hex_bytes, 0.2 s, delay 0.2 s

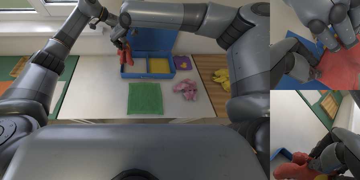R -78 362 470, 16 96 23, -99 16 2, 3, tips 15 33 125, 24 52 125, 6 52 125, -13 50 123. L -83 363 571, 15 96 23, -99 15 2, 2, tips 16 -35 125, 24 -53 126, 6 -54 126, -13 -47 121. Base. Head 0 63. Camera 625, 0 89 45, 100 0 0

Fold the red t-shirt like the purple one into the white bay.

7EA69185B8857E87FBFFF8008008008008008008008008008008008007E968985F87E7DE802FFF800800800800800800800800800800800800800800800800800
